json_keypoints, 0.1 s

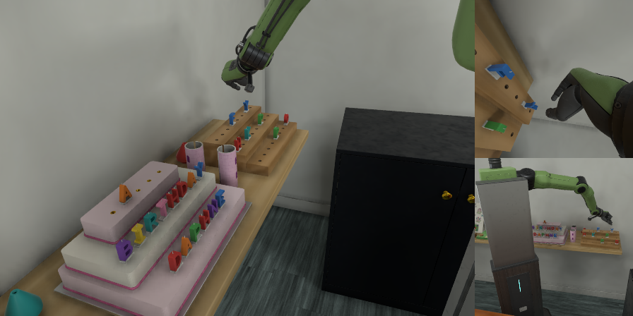R 100 -845 156, -45 -56 -69, 75 -66 5, 11, tips 15 29 125, 15 65 126, 6 43 74, -10 40 66. Base. Camera 343 166 478, -18 -86 -48, -97 23 -4
{"arm": {"points": [154.1, -777.1, 239.4, 88.6, -834.4, 155.4, 111.5, -854.7, 157.0], "thumb": [15.0, 28.5, 124.7], "index": [15.1, 64.9, 125.8], "middle": [6.0, 43.5, 74.0], "ring": [-10.1, 40.2, 65.9]}, "base": [0.0, 0.0, 0.000]}

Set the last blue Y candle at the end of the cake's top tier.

{"arm": {"points": [146.1, -785.3, 243.7, 80.5, -841.0, 158.6, 104.0, -861.3, 159.5], "thumb": [15.6, 28.1, 124.7], "index": [14.9, 64.7, 125.7], "middle": [6.0, 43.4, 74.0], "ring": [-10.1, 40.3, 65.3]}}
